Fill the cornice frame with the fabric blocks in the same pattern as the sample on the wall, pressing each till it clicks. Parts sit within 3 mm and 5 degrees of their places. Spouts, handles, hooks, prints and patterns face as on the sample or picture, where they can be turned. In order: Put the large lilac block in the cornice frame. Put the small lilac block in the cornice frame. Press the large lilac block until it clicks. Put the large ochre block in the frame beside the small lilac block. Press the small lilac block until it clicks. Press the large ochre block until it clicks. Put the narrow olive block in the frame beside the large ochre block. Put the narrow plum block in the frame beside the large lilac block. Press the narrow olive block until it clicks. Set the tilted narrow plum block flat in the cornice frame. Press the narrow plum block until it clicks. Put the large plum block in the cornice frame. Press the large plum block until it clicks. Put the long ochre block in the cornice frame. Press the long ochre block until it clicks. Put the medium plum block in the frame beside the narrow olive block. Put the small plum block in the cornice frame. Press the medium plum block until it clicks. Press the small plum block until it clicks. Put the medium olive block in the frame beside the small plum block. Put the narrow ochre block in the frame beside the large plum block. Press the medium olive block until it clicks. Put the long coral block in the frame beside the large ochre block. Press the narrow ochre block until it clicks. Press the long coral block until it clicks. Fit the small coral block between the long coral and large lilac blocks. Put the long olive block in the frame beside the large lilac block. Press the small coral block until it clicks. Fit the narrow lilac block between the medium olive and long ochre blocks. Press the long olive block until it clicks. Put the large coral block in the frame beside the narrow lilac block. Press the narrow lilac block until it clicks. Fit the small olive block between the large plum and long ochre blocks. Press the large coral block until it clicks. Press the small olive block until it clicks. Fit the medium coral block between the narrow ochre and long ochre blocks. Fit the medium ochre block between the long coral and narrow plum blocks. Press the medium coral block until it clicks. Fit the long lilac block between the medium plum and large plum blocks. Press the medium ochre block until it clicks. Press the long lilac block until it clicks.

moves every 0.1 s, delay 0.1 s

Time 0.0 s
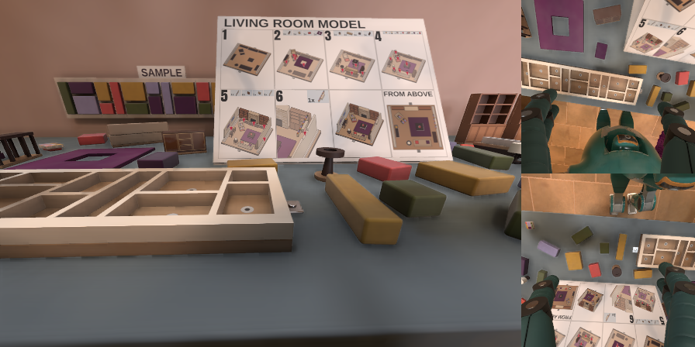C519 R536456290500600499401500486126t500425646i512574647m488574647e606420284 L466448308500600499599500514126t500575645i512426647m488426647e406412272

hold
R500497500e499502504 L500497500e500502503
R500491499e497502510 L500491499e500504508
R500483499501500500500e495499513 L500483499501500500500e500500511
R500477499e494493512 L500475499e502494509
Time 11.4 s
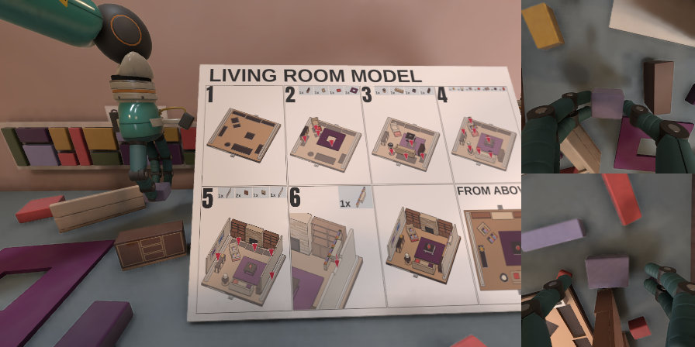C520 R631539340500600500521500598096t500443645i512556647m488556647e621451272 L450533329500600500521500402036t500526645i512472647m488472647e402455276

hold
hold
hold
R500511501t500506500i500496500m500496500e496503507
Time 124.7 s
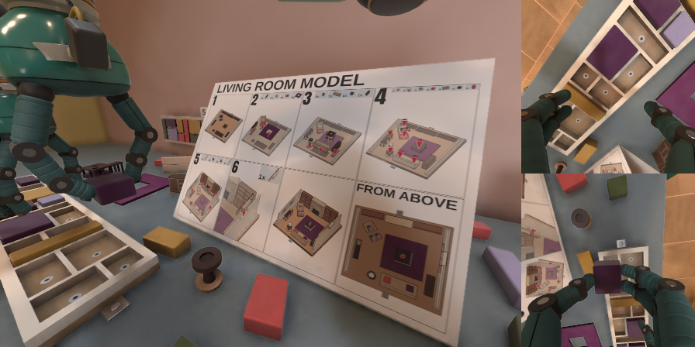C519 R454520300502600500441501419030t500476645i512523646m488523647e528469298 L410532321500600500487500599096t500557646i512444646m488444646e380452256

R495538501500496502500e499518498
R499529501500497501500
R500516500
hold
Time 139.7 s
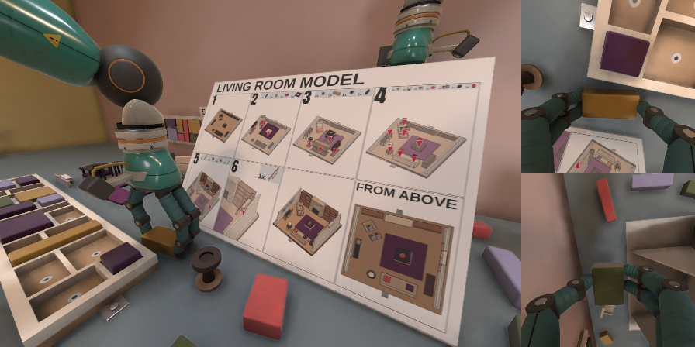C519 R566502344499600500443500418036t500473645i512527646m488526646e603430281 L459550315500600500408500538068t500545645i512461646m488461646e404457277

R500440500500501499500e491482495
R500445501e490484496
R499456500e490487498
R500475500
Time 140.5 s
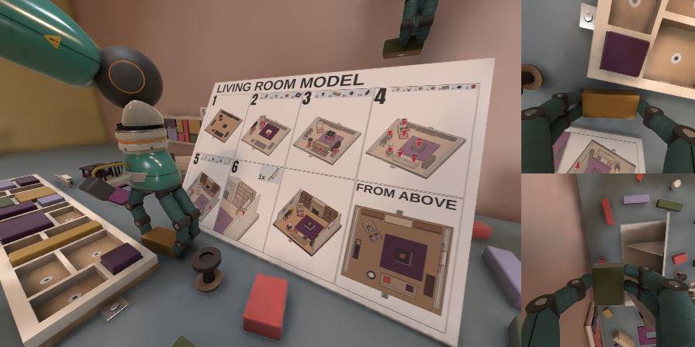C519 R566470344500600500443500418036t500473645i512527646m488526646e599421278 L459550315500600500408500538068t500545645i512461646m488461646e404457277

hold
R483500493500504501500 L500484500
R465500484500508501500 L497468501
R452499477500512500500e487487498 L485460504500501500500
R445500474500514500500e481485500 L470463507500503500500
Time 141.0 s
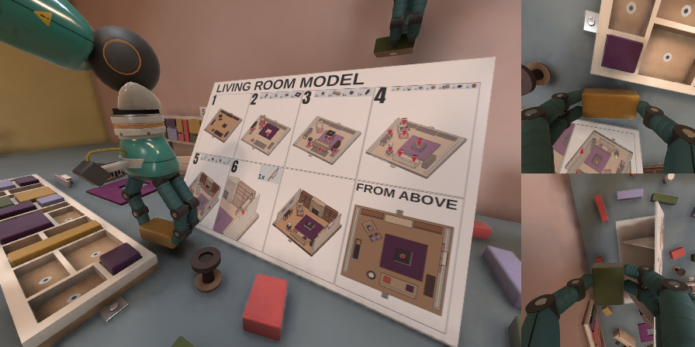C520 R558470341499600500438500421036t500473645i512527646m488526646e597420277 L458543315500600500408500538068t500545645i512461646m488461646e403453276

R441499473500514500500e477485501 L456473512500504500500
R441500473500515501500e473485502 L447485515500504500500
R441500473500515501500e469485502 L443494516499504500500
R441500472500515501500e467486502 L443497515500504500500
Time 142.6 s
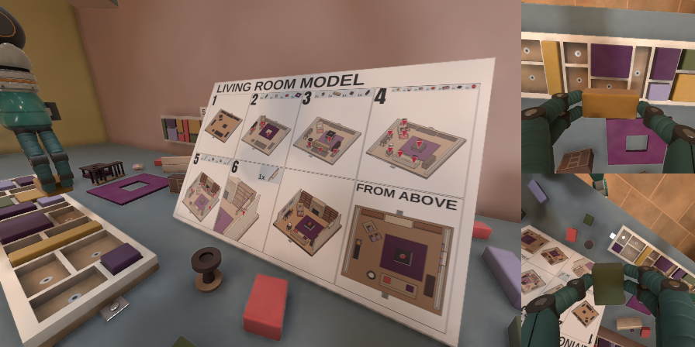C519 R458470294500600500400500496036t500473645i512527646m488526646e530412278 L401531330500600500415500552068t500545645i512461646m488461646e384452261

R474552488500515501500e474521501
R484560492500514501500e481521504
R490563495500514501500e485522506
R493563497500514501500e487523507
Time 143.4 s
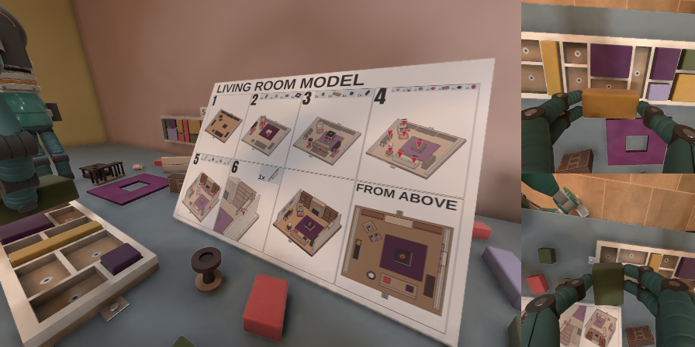C519 R442518287500600499408500540036t500473645i512527646m488526646e512433280 L401531330500600500415500552068t500545645i512461646m488461646e384452261

R499536500500508500500
R500528500500506500500
R500514500500504501500
hold
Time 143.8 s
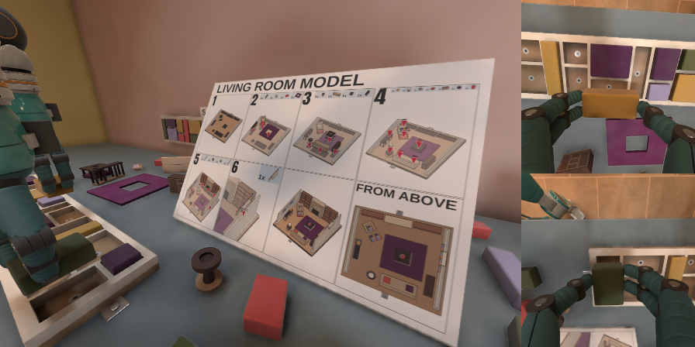C519 R442535287500600499414500551036t500473645i512527646m488526646e507442281 L401531330500600500415500552068t500545645i512461646m488461646e384453261

R500500500
hold
R500501500
R500505500500500499500
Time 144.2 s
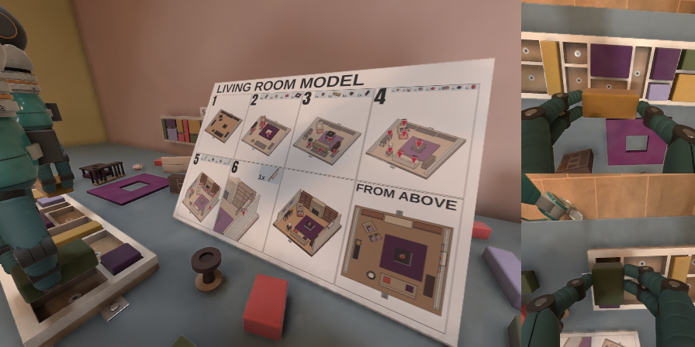C519 R442537287499600499415500552036t500473645i512527646m488526646e508443281 L401531330500600500415500552068t500545645i512461646m488461646e384452261

R501510500499500499500
R500513500
R500514501e496509500
R500513500e496507499
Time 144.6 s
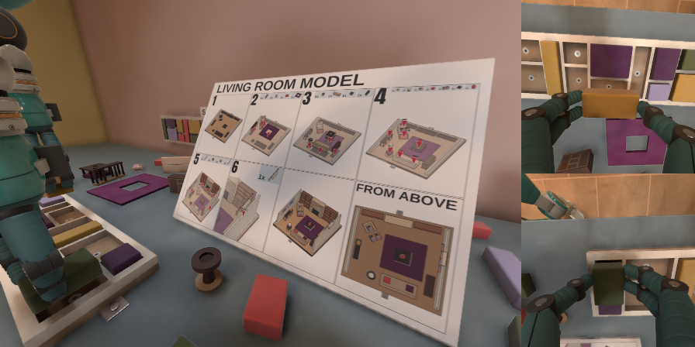C519 R442541287500600498415501552036t500473645i512527646m488526646e507446282 L401531330500600500415500552068t500545645i512461646m488461646e384453261

R500511500e497506499
R500506500
hold
hold
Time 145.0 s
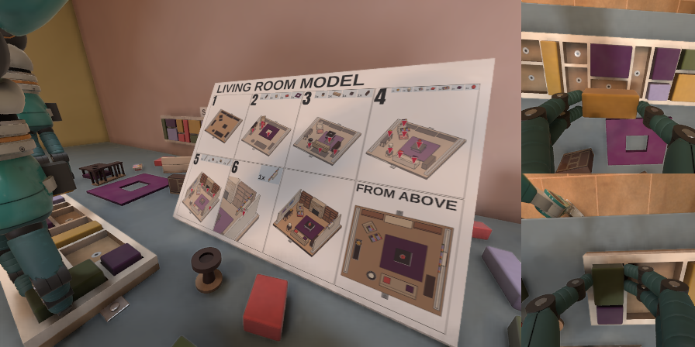C519 R442545287500600498415501552036t500473645i512527646m488526646e506448281 L401531330500600500415500552068t500545645i512461646m488461646e384452261

hold
R500500500t500511497i500491498m500492498
R500501500t500504499i500497499m500497499
R500500500t500499500i500501500m500501500
R500498500t500498500i500502500m500502500
R500492500t500497500i500503500m500503500
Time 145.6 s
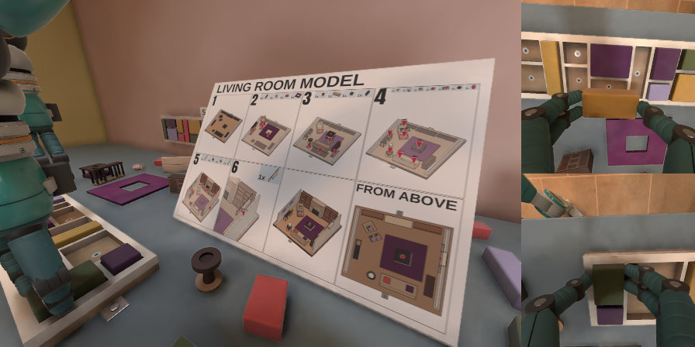C519 R442545287500600498415501552039t500471645i512528646m488528646e506449281 L401531330500600500415500552068t500545645i512461646m488461646e384453261

R500487501501500500500t500497500i500503500m500503500
R503490505
R505497508502500500500
R504500506t500499500m500501500
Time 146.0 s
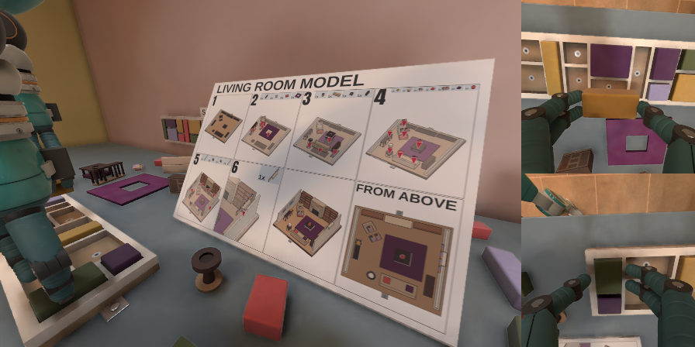C519 R443541288500600499415500552045t500469645i512531646m488530646e507446282 L401531330500600500415500552068t500545645i512461646m488461646e384453261

hold
hold
hold
R500501500t500508500i500492500m500492500
Rt500512500i500488500m500488500
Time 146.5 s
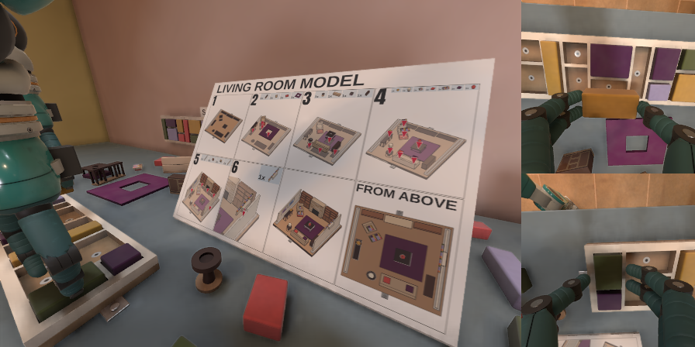C519 R443541289500600501415500552046t500468645i512531646m488531646e507445282 L401531330500600500415500552068t500545645i512461646m488461646e384453261

R500502500t500512500i500488500m500488500
Rt500508500i500492500m500492500
R500502500t500504499i500497499m500497499
R500502500t500503500i500497500m500497500
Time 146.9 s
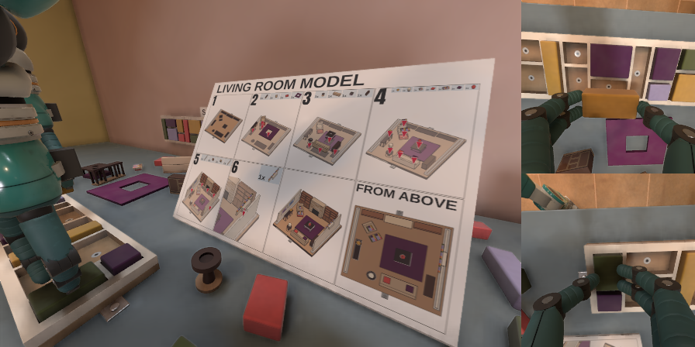C519 R443542289500600501415500552021t500481645i512519646m488519647e507446282 L401531330500600500415500552068t500545645i512461646m488461646e384453261

R500506500t500503499m500498499
R500510500t500508497i500494498m500494498
R500512500t500501500i500500501m500500501
R500514500t500505499i500497500m500498500 L500501500
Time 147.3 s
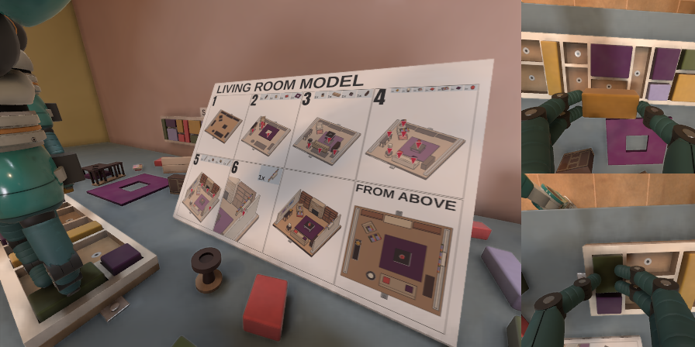C519 R443543289500600501415499553016t500482645i512515645m488515645e507447282 L401531330500600500415500552068t500545645i512461646m488461646e384453261

hold
hold
hold
hold
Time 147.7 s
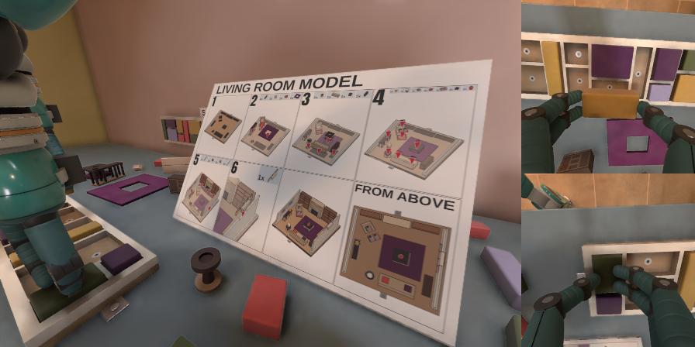C519 R443543290500600500415499553016t500481645i512514645m488514645e507448283 L401531330500600500415500552068t500545645i512461646m488461646e384453261

R502492500t500505499i500500501m500501501e500490498
R505473503t500492503i500513504m500513504e508476499
R517462510501499500500t500466505i500537505m500537505e521468505
R533468514500498500500t500448501i500550501m500550501e532469511
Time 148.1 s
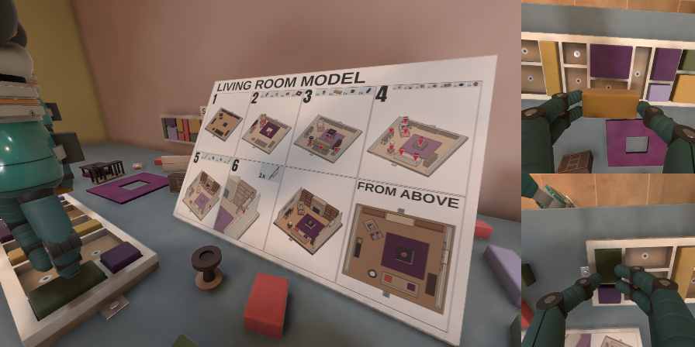C520 R445535290500600501415500552023t500480646i512520647m488520648e509442282 L401531330500600500415500552068t500545645i512461646m488461646e384452261

R538483516500498500500i500543497m500543497
R535495516499498499500t500474496
R528499513499498499500t500488497i500511497m500511497
R522499510
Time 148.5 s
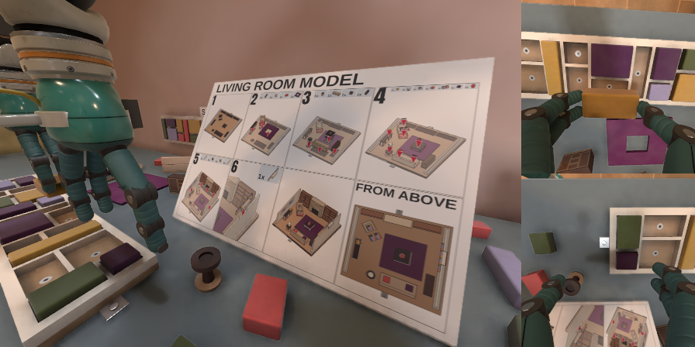C519 R460529297500600500413500549118t500432646i512567647m488567647e522433287 L401531330500600500415500552068t500545645i512461646m488461646e384452261

R513500505
hold
Rt500501500
Rt500501500
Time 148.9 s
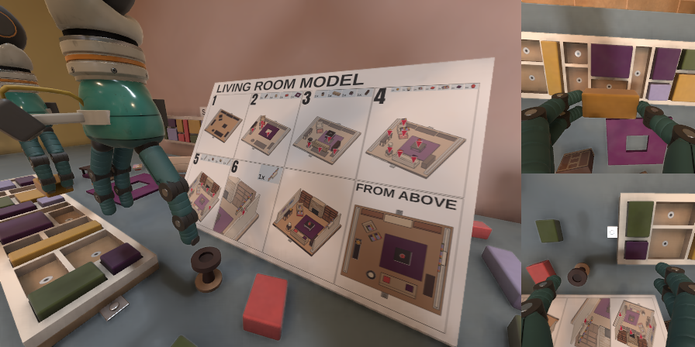C519 R465529299500600500413500549124t500428645i512569646m488569647e527432290 L401531330500600500415500552068t500545645i512461646m488461646e384452261

R500500500
hold
B496501500
B484502500
B472503500
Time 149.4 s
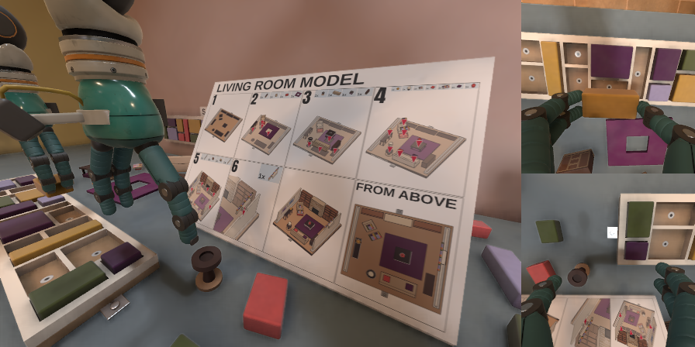C520 R465529299500600500413500549123t500429645i512569646m488569647e527432290 L401531330500600499415500552068t500545645i512461646m488461646e384452261

B468504500
B475503500
hold
hold
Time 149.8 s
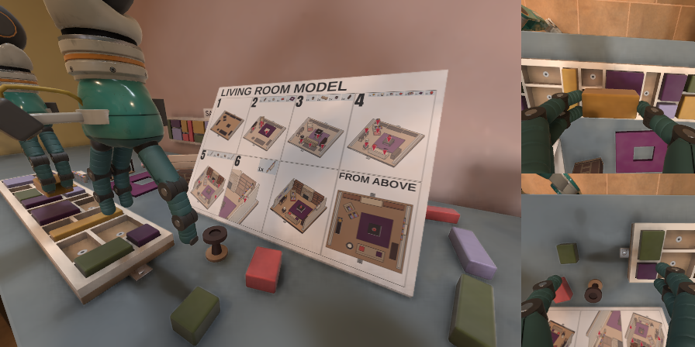C519 R465529299500600501413500549123t500429645i512569646m488569647e527432291 L401530330500600500415500552068t500545645i512461646m488461646e384453262

hold
hold
hold
hold
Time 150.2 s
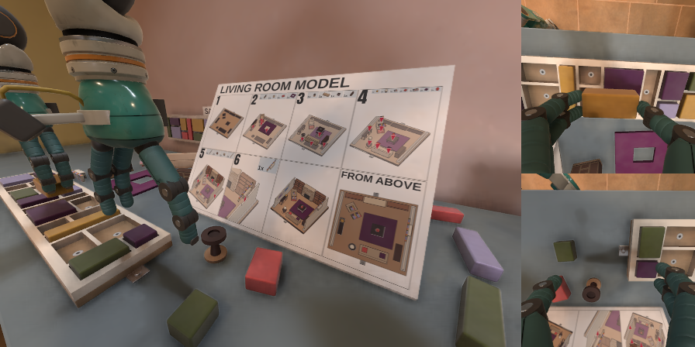C519 R465529299500600500413500549123t500429645i512569646m488569647e527432290 L401531330500600500415500552068t500545645i512461646m488461646e384452261

hold
hold
hold
hold
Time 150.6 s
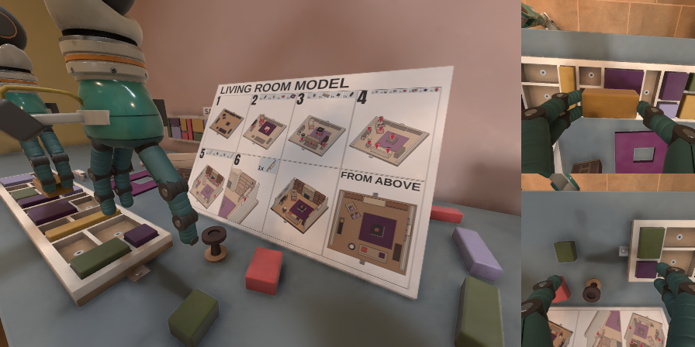C520 R465529299500600500413500549123t500429645i512569646m488569647e527432289 L401531330500600500415500552068t500545645i512461646m488461646e384452260

R501482500 L500500512
R505465500 L499502525500501500500
R520458498e527470494 L500507528500502500500
R538462495500499500500e539467494 L500512523
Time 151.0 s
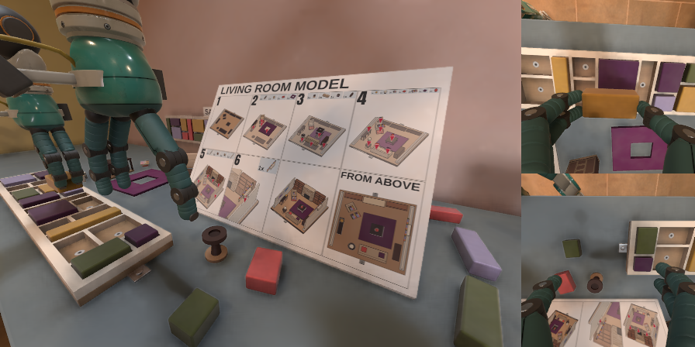C519 R467520298500600500413500549123t500429645i512569646m488569647e530428289 L401531337500600500415500553068t500545645i512461646m488461646e387454264

R552473493e549472496 L500514515501501501500
R559486492499498500500e554478496 L500514508
R562497491 L499512503
R562499492 L499504501501500500500
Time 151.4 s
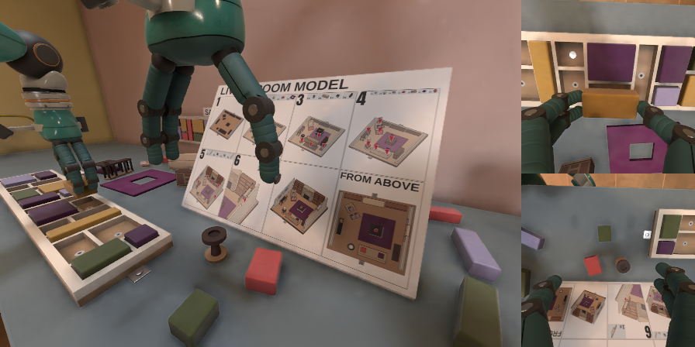C519 R489510295500600500412500547123t500429645i512569646m488569647e550416287 L401538343500600500416500554068t500545645i512461646m488461646e393460271

R563500491500499499500e556492489
R563500491500498499500e557495485
R562500491e565508487
R562500492499499499500e569516484
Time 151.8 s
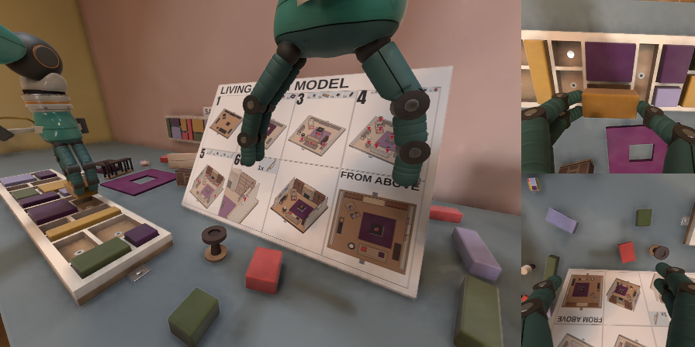C519 R516510291500600501411499545123t500429645i512569646m488569647e576412282 L401538343500600501416499554068t500545645i512461646m488461646e393460271

R563500492499499499500e569521477
R563500491500498499500e571528469
R563499493e568532460
R563500495499499499500e562538454 L500500500
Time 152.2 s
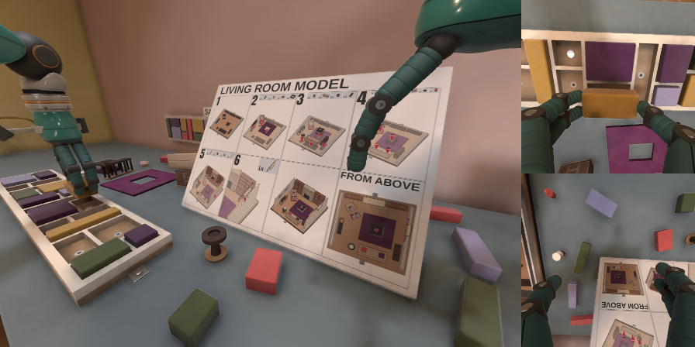C519 R544510287500600501410499543123t500429645i512569646m488569647e607422271 L401538343500600501416499554068t500545645i512461646m488461646e393460270

R563500499499499499500
R563500503500499499500
R562500511500499499500
R560500520500499499500
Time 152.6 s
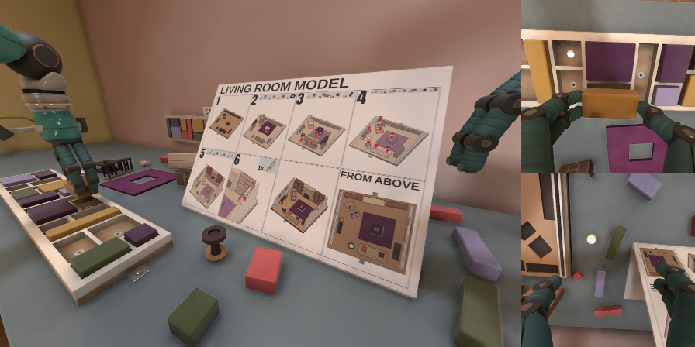C519 R570510287499600500409499541123t500429645i512569646m488569647e630439249 L401538343500600501416499554068t500545645i512461646m488461646e393460270

R551500535500499499500
R540500547500499498500
R525499557500499498500
R511500563500498499500
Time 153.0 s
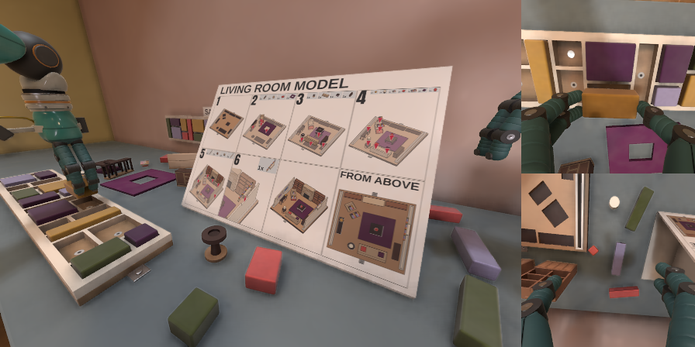C519 R590510302500600500408500540123t500429645i512569646m488569647e635445241 L401538343500600501416499554068t500545645i512461646m488461646e393460271

R502504564
R499510562501499499500
R499527551501499499500
R499543537501498500500e476505538
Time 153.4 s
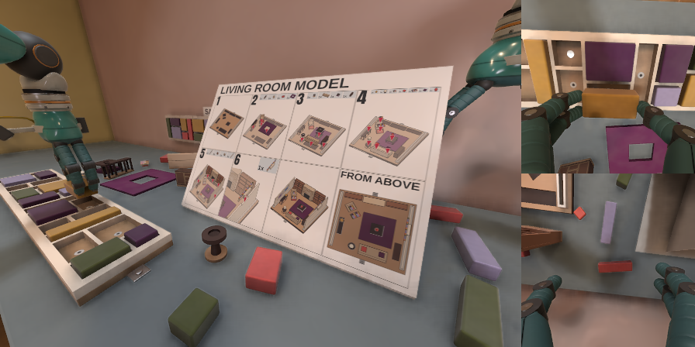C519 R592512326500600499408500538123t500429645i512569646m488569647e625438261 L401538343499600501416499554068t500545645i512461646m488461646e393460270

R499548522
R499544512502499500500
R499536505501499500500
R499526502
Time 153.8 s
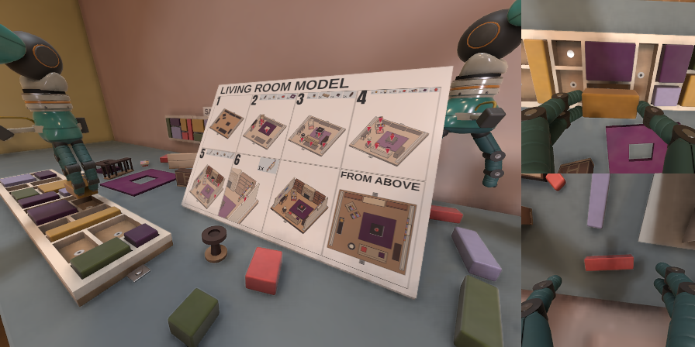C519 R592533337500600499407500536123t500429645i512569646m488569647e617442274 L401538343500600501416499554068t500545645i512461646m488461646e393460270

R499514501
hold
hold
R500500500
R500503500t500505500i500495500m500496500 L500501500
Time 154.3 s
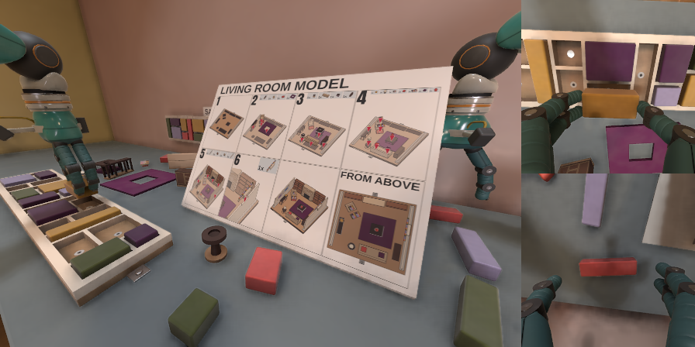C519 R592538337500600500407500536123t500429645i512569646m488569647e616445276 L401538343500600501416499554068t500545645i512461646m488461646e393460270

R500513502m500495500 L501505500499500499500
R500523503501501500500t500505500i500495500m500495500 L502510500
R500524502t500503500i500495500m500495500e494508509 L501513501
R500519501t500502500i500495500m500495500e495506507 L500514501
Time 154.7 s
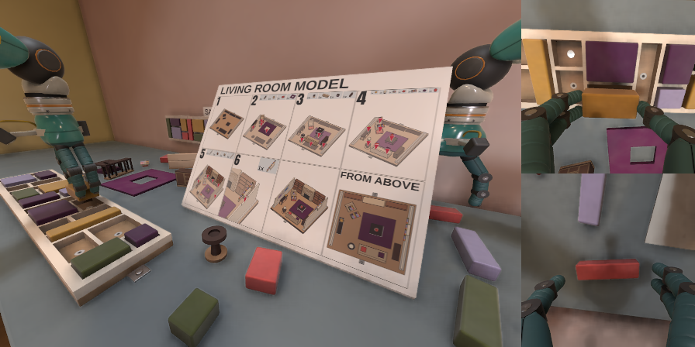C519 R592543338500600500407500537113t500434645i512564647m488565647e615447278 L401540343501600500416501554068t500545645i512461646m488461646e394462271

R500512500t500502500i500495500m500495500e496503505 L500514500
R500507499t500503500i500495500m500495500e499503502 L500514499
Rt500503500i500495500m500495500 L500507500
Rt500504500i500495500m500495500
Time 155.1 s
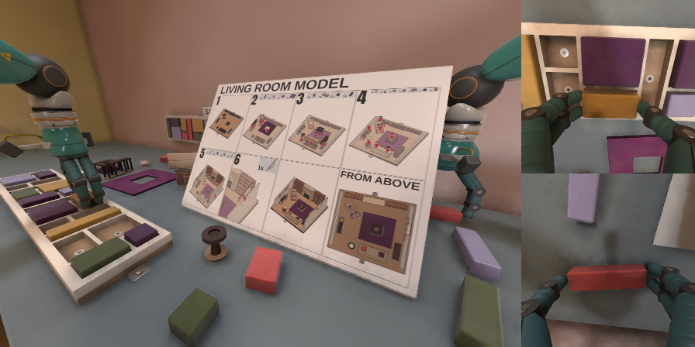C519 R592549338500600501407500537104t500437646i512559646m488559647e614449280 L401546343500600500416501554068t500546645i512461646m488461646e395465272

Rt500504500i500495500m500495500
Rt500502500i500494500m500495500
Rt500502501i500497501m500498501 Lt500487500i500510499m500510499
Rt500509502i500493501m500494501 L500501499t500496500i500504500m500504500
Rt500517502i500489501m500489501 Lt500501500i500499500m500499500
Rt500518501i500487500m500488500 Lt500502500i500497500m500498500
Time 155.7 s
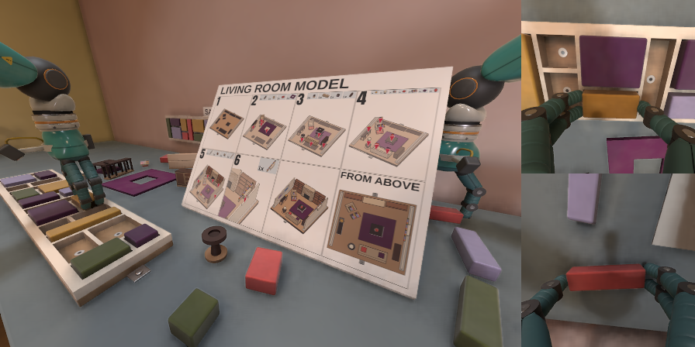C519 R592549338500600501407500537098t500439646i512554647m488555647e614449280 L401547343501600500416501554068t500546645i512461646m488461646e395465272

Rt500518500i500486500m500486500 L500499500t500502500i500496500m500496500
Rt500518500i500485500 L499491501t500503500i500495500m500495500
Ri500486500 L498484502t500503500
L499488502t500501500i500495500m500495500
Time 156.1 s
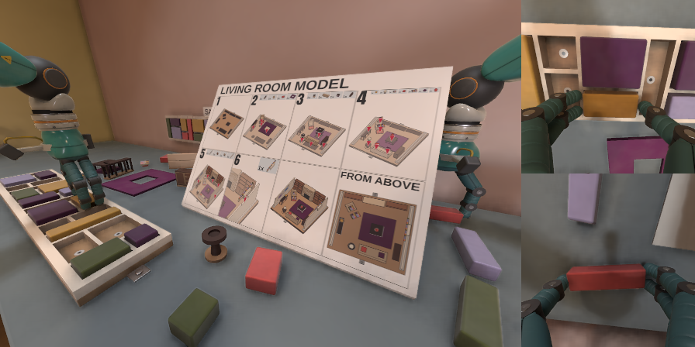C519 R592549338500600501407500537095t500441646i512553647m488553647e614449280 L401545343500600500416500554075t500549645i512457646m488457646e394465272

Lt500498500i500497500
hold
hold
L500501500t500495500i500505500m500505500
Lt500487500i500513500m500512500
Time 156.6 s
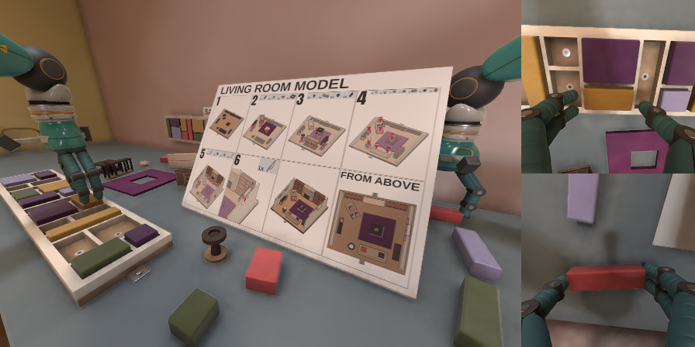C519 R592549338500600501407500537095t500441645i512553647m488553647e614449280 L401542343500600500416500554079t500549645i512453646m488453646e394463272

L500502500m500512500
Lt500488500i500512500m500512500
L500502500t500498500i500502500m500502500
L500502500t500493499i500506499m500506499
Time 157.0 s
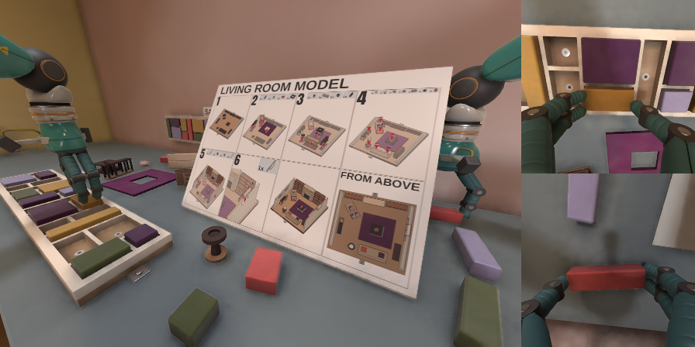C519 R592549338500600501407500537095t500441645i512553647m488553647e614449280 L401543343500600500416500554054t500536645i512465646m488464646e394464272

L500506500t500499500i500501500m500501500
L500510500t500493499i500505499m500505499
L500512500t500492499i500507500m500507500
L499514500t500495500i500504500m500504500
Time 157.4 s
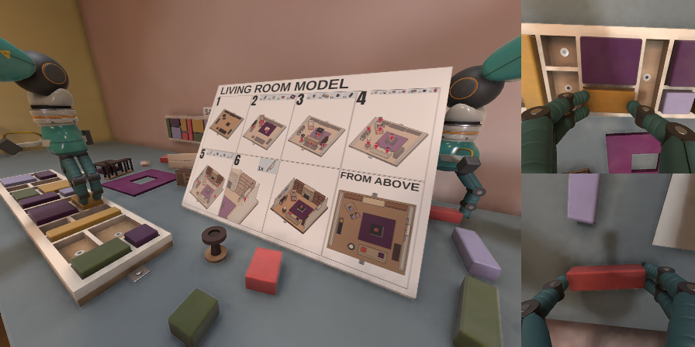C519 R592549338500600501407500537095t500441645i512553647m488553647e614449280 L401544343501600500416500554048t500533645i512468646m488468646e395465272

L499514500
L499514500499500501500
hold
hold
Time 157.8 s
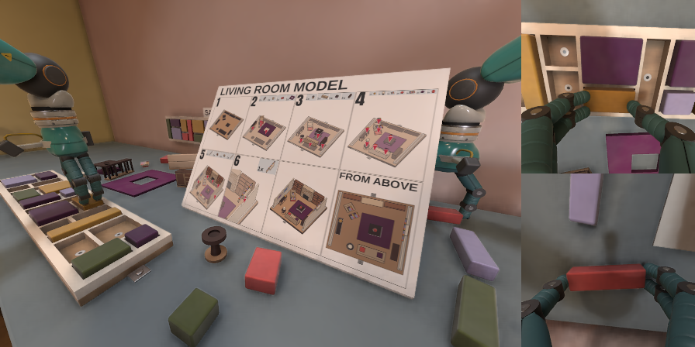C519 R592550338500600501407500537095t500441645i512553647m488553647e613449281 L401545344501600500416501554047t500533645i512469645m488469646e395466273

R499481502 L500497500500503501500
R499461502 L500482500500506500500t500504501i500494502m500494502
R500444500500498500500 L501471500501507500500t500519502i500477503m500477503
R502439492500495500500e509477479 L500471499501506501500t500532501i500467501m500470501
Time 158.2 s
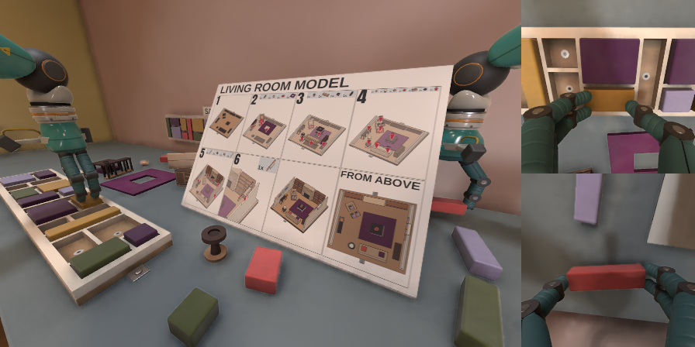C520 R592541338500600501407500537095t500441645i512553647m488553647e616446277 L401541343501600499418502557044t500531645i512470646m488470646e395463272

R502440481500492500500 L501478499500506501500t500527499i500471499m500472499
R502447470499491500500 L500484500500505500500t500519498i500483498
R504462456499490500500 L500492500
R505476445499489500500
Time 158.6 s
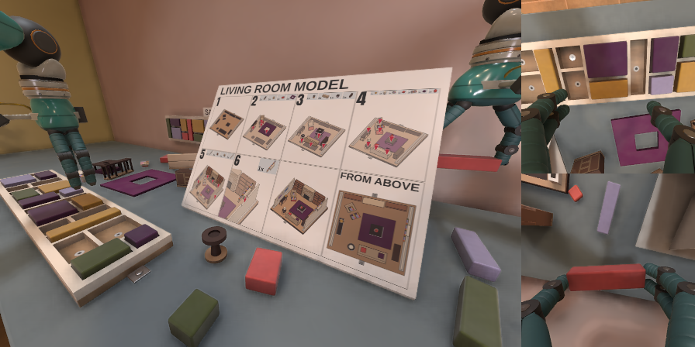C519 R592519332500600501404499528095t500441645i512553647m488553647e623438264 L401532343500600500423500564104t500561647i512439648m488440648e394458271

R504489438499489500500 L500500500
R499497437499490500500 Lt500499500
R482500444499490500500 Lt500499500
R463500455499489500500
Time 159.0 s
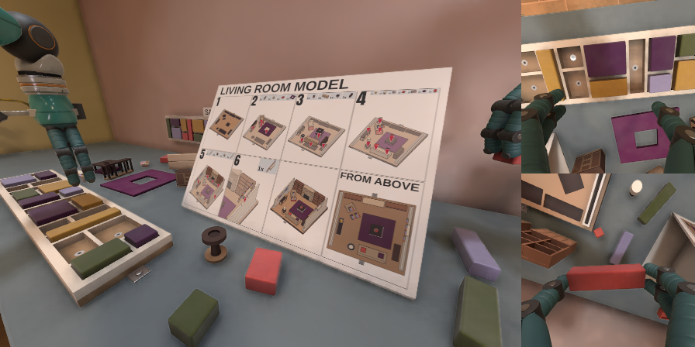C519 R594510305500600501401500511095t500441645i512553647m488553647e634444242 L401531343501600500424501565114t500567646i512435647m488435647e394458271

R448501472499489500500
R439501489499490500500
R435501503499490501500e468470556
R434501511499489501500e458467560
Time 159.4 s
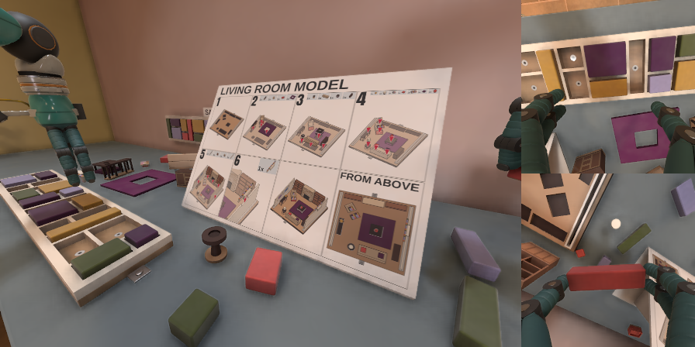C519 R574510292501600501400501495095t500441645i512553647m488553647e632442247 L401531343501600500424501565114t500566646i512435647m488435647e394458271

R436500516499489501500e450469557
R436501518499489501500e445476553
R438501520500490501500e442484547
R438501520500490501500e443491541
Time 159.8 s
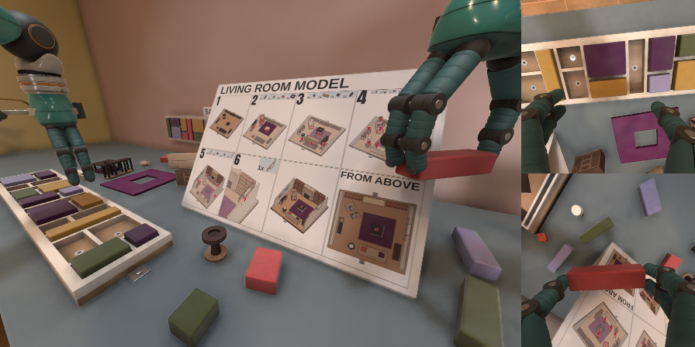C519 R546510298501600500402501479095t500441645i512553647m488553647e611428272 L401530343501600500424500565114t500566646i512435647m488435647e393458271

R438500520500489501500e442495535
R438501520500489501500e441499530
R438501520500489500500e441504526
R438501520501489500500e442506521
